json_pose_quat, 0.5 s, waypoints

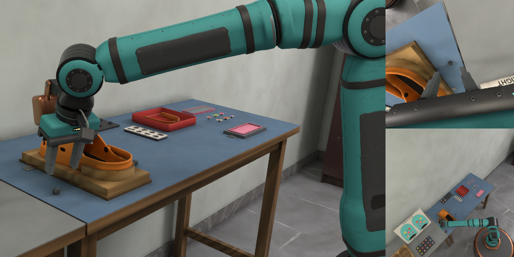R 545 506 76, 30 0 -96, -3 100 0, 47. Base. Camera -261 946 442, 67 -69 -28, -69 -72 9
{"arm": {"position": [0.545, 0.506, 0.076], "rotation": [0.150, -0.013, 0.989, 0.000], "gripper": 0.047}, "base": [0.000, 0.000, 0.000]}

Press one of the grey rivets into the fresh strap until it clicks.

{"arm": {"position": [0.544, 0.507, 0.040], "rotation": [0.147, -0.014, 0.989, 0.003], "gripper": 0.030}}
